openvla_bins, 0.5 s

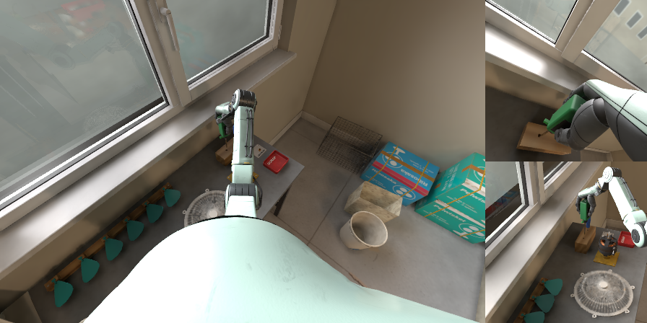R -82 -160 934, -2 57 82, -53 -70 47, 35, tips 20 28 149, 31 82 150, 9 83 150, -13 51 67. Base. Head -8 56. Camera 934, 0 -56 -83

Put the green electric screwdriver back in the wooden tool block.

126 131 140 128 125 121 46 128 128 128 128 128 128 128 128 128 128 128 128 128 128 128 128 128
